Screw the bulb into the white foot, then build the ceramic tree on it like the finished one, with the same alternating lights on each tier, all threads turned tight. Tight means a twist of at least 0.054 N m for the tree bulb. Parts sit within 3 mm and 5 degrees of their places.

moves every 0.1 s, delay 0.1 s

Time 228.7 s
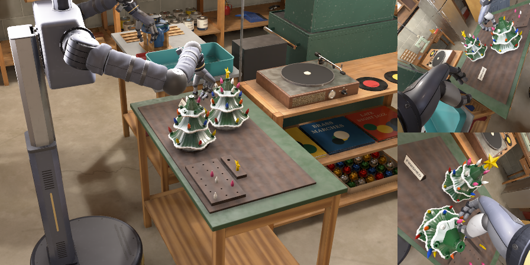C531 R499753746478594475575533557018t515530624i524563625m506564625r490540565l478540557e476697665 L436721827500600500403500525034t515478624i524429625m506429625r490460566l479461559e340701847

R508493480502504498500
R509502467502507498500l500499501
R509511457503509498500l500499500
R509517452503511497500
R508520450503512496500e485504453
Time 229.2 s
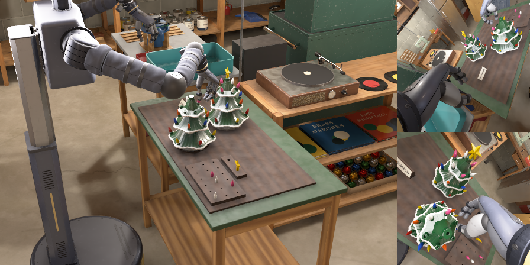C531 R503752734479596480581528551018t515530624i524563625m506564625r490540566l478539559e475698652 L436721827500600500403500525034t515478624i524429625m506429625r490460566l479461559e340701847

R507521451503512496500e483502455
R507522451503511496500e481502458
R507523452503511495500e479503461
R507524452503512495500e479501465
R506525452503512495500
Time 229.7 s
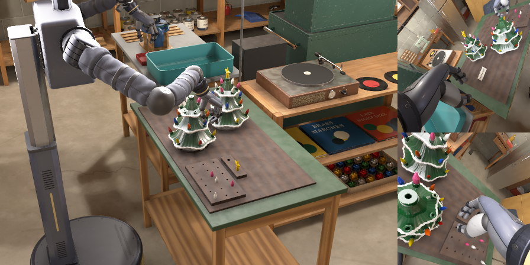C531 R507764707484598490593519533018t515530624i524563625m506564625r490540566l479539559e465700628 L436721827500600500403500525034t515478624i524429625m506429625r490460566l479461559e340701847

R506525453502512495500
R506525453502512495500
R506526453502512495500
R506527454501512495500
R505527456501511495500
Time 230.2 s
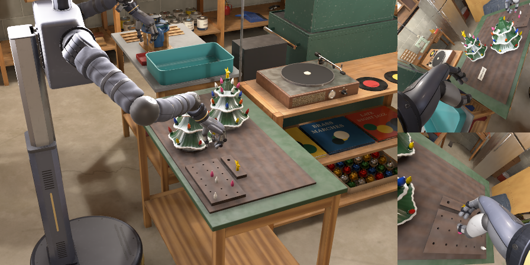C531 R511778682492600497599509512018t515530624i524563625m506564625r490540566l479539559e454700613 L436721827500600500403500525034t515478624i524429625m506429625r490460566l479461559e340701847

R505527457501511495500
R504526463501509496500e491501493
R503523472500506497500
R502521484500503498500
R501519493
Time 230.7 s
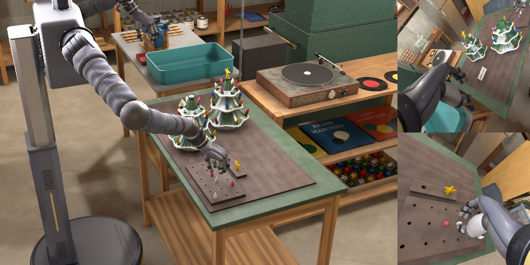C531 R514792661499600500600501494018t515530624i524563625m506564625r490540566l479539559e447701608 L436721827500600500403500525034t515478624i524429625m506429625r490460566l479461559e340701847

R500517498
R500514500
R500508500
hold
hold
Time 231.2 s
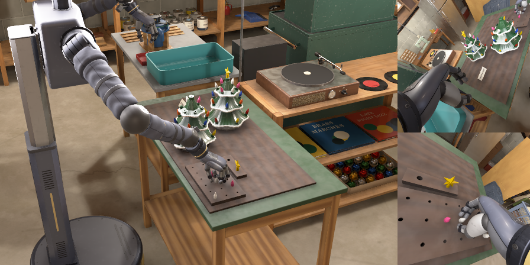C531 R514800659500600500600500493018t515530624i524563625m506564625r490540566l479539559e447705610 L436721827500600500403500525034t515478624i524429625m506429625r490460566l479461559e340701847

Rt500503500i500496500m500496500
Rt500504500i500495500m500495500
Ri500494500m500495500
Rt500504500i500494500m500495500
Ri500494500m500495500
Rt500503501i500494500m500495500
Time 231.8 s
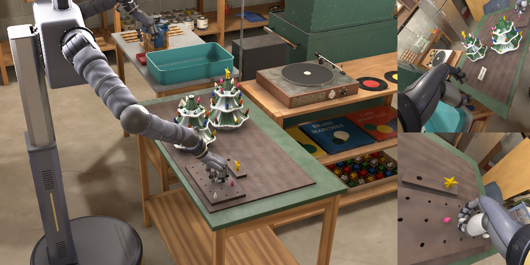C531 R514800659500600500600500493008t515534624i524557626m506558625r490540566l479539559e447705610 L436721827500600500403500525034t515478624i524429625m506429625r490460566l479461559e340701847

Rt500501499i499498499m500499499
Rt501506497i499498498m500498498r500500499l500501499
Rt501509497i499498498m499498498r500500497l501500497
Ri499497499m499497499l501500497
R500499500i499496499r500500497l501500497
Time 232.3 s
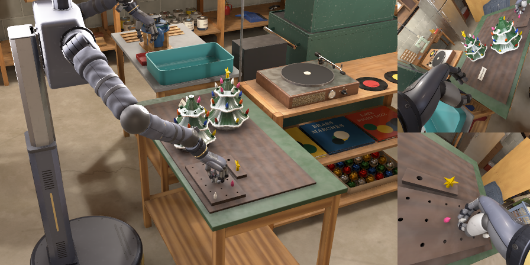C531 R514800659500600500600500493005t515536624i524555625m506556625r490540564l479539558e447705610 L436721827500600500403500525034t515478624i524429625m506429625r490460566l479461559e340701847

R500493500m500496499r500500497l500500497
R500487501t501506498m500496498
R500484506500499500500r500500497l500500498
R498484513501498501500
R497481522502495502500r499501498l500501498
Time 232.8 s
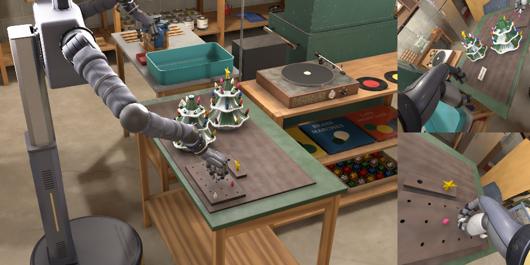C531 R514795660500600500600500494004t515536624i524555626m506556625r491540560l479539554e447703608 L436721827500600500403500525034t515478624i524429625m506429625r490460566l479461559e340701847

R497477531503492503500
R496474539504490504500
R496472543504489505500m500497499r500501499l500501499e513493508
R495472544504488505500e515493510
R495472545504488505500
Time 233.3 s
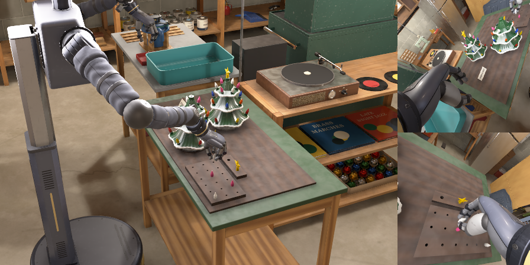C531 R512783678493600505599506509004t515536624i524555626m506556625r490541558l478540552e451700610 L436721827500600500403500525034t515478624i524429625m506429625r490460566l479461559e340701847

R495473545504488506500t500506498r500501499l500501500
R496473544503488506500
R495473545503488506500
R495473546503488506500
R495474546503488506500e520496526
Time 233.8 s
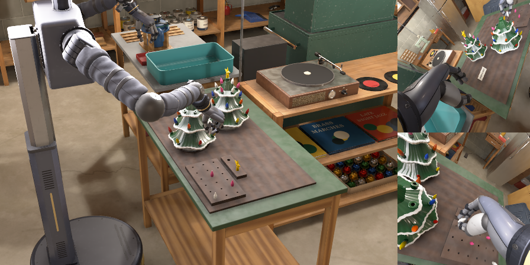C531 R509768702481598509594515532004t515536624i524554626m506556625r490542557l478542552e460699619 L436721827500600500403500525034t515478624i524429625m506429625r490460566l479461559e340701847

R495475545503488506500
R495476543502489506500
R496479540501491505500
R496484532501494503500
R496491523501496502500
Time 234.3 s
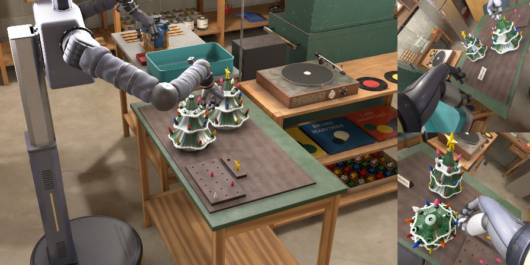C531 R505754726469595507583523551004t515536624i524554626m506556625r490542557l478542552e470697635 L436721827500600500403500525034t515478624i524429625m506429625r490460566l479461559e340701847

R495500512
R496507504
R497506500
hold
hold
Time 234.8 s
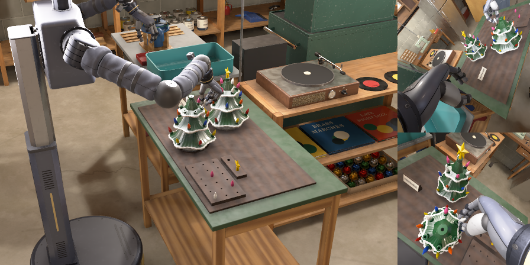C531 R503754733467594507580524554004t515536624i524554626m506556625r490542557l478542552e471698640 L436721827500600500403500525034t515478624i524429625m506429625r490460566l479461559e340701847

hold
R500502500
R499504501499500500500
R498506501
R498506500
R498504500
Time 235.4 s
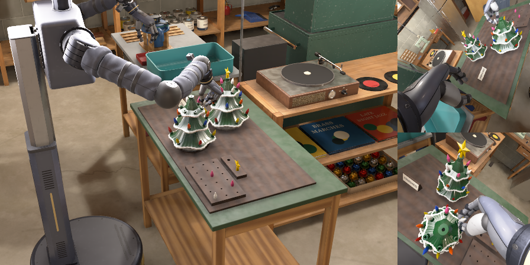C531 R503756733467594506580525554004t515536624i524554626m506556625r490542557l478542552e471699641 L436721827500600500403500525034t515478624i524429625m506429625r490460566l479461559e340701847

hold
hold
hold
R500502500
R499503501
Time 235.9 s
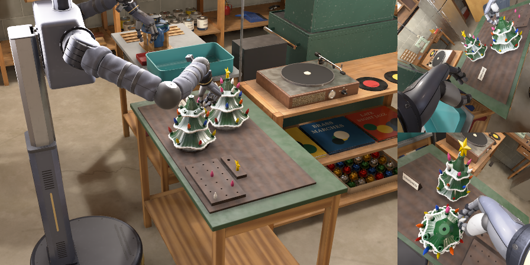C531 R502757733467594506580525554004t515536624i524554626m506556625r490542557l478542552e471699641 L436721827500600500403500525034t515478624i524429625m506429625r490460566l479461559e340701847

R498504501
R498504501
hold
hold
Rt500505499i499497499m500498499
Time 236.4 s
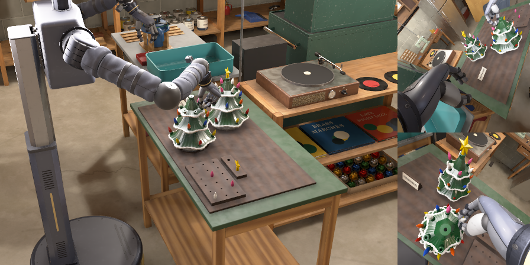C531 R502758733467594506580524554004t514536624i524554625m506555625r490542557l478542552e471700641 L436721827500600500403500525034t515478624i524429625m506429625r490460566l479461559e340701847

R500501500t500502500i500499500m500499500
Rt500499500i500501500m500501500
R500500500t500498500i500502500m500502500
Rt500497500i500504500m500504500
R500499499t500496500i500505500m500505500
R501498499t501496500i500507500m500506500r500498503l500500502
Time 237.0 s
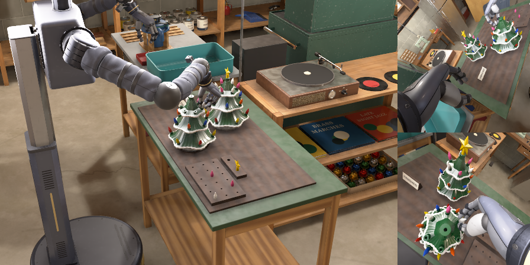C531 R502758734467594506580525554010t514533624i524557626m506558625r490542557l478542552e471700641 L436721827500600500403500525034t515478624i524429625m506429625r490460566l479461559e340701847

R502495500t501499500m500504500r500498506l501498505
R503490500t501500500r500499506l500499503
R505486498r500499504l501497504
R507486494r500500502l501498503e502490496
R507490489500501499500r500500502l501499503
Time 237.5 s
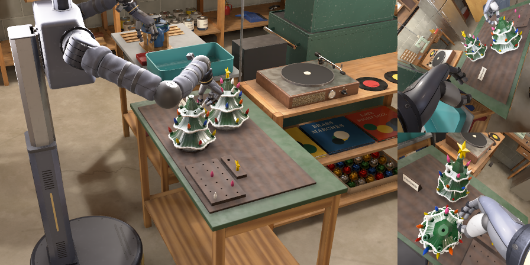C531 R503754733467594506580525554017t515531624i524563626m506563625r490540563l478540556e472699641 L436721827500600500403500525034t515478624i524429625m506429625r490460566l479461559e340701847

R506500478499504498500r500500502
R505511467499507496500r500500502
R503520459499509494500l500500501
R502525455498511494500
R502528454497512494500
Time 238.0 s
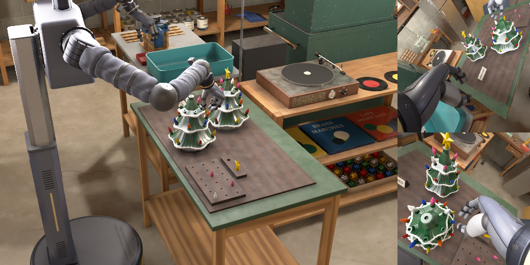C531 R507756720473596508586520546018t515531624i524563626m506563625r490540566l479539559e467697630 L436721827500600500403500525034t515478624i524429625m506429625r490460566l479461559e340701847

R503530455497512493500
R502531456497511493500e482500476
R501531457497511493500
R501531457497511494500
R501532457496512494500
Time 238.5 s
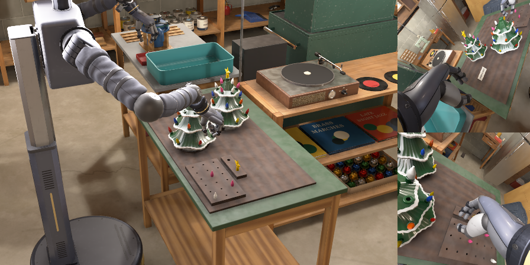C531 R509773695487599507596511525018t515531624i524563626m506563625r490540566l479539560e457698616 L436721827500600500403500525034t515478624i524429625m506429625r490460566l479461559e340701847

R502532458495512494500
R501532461496511494500
R501528467497508495500
R500524475497506497500
R500520485
